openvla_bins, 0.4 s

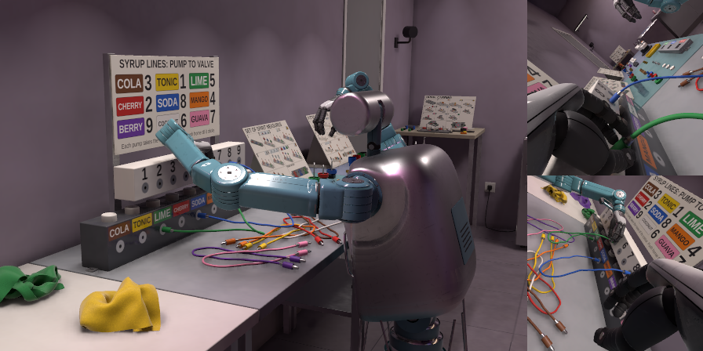R 222 -153 2135, -15 99 6, -87 -11 -47, 25, tips 15 27 125, 24 66 125, 6 67 125. L -181 -11 1869, 10 81 57, -41 56 -72, 18, tips 18 -30 124, 24 -64 126, 6 -63 125. Base. Camera 520, 0 -98 -18

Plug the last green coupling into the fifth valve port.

128 128 128 128 128 128 65 128 128 128 128 128 128 128 128 128 128 128 128 128 128 128 27 127 125 128 127 134 127 128 131 128 128 128 128
